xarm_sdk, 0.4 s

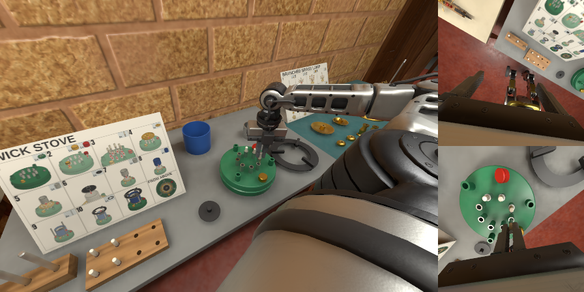R 286 -460 140, 0 0 -100, -75 -66 0, 9. L 393 209 456, 0 0 -100, 0 -100 0, 110. Base. Head -46 41. Camera 99 -60 540, 52 -54 -66, -72 -70 0
right.set_servo_cartesian([285.8, -459.8, 140.2, -179.8, 0.1, -48.7])
right.set_gripper_position(66)
left.set_servo_cartesian([393.4, 208.9, 455.8, -179.7, -0.2, 0.1])
left.set_gripper_position(850)
base.move(0.0, 0.0, 0.0)
head.move(-45.9, 41.2)

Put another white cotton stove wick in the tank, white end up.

right.set_servo_cartesian([285.2, -460.5, 127.0, -179.8, 0.1, -48.7])
right.set_gripper_position(0)
left.set_servo_cartesian([393.4, 208.8, 456.0, -179.7, -0.2, 0.1])
base.move(-0.1, 0.0, 0.0)
head.move(-45.8, 41.2)
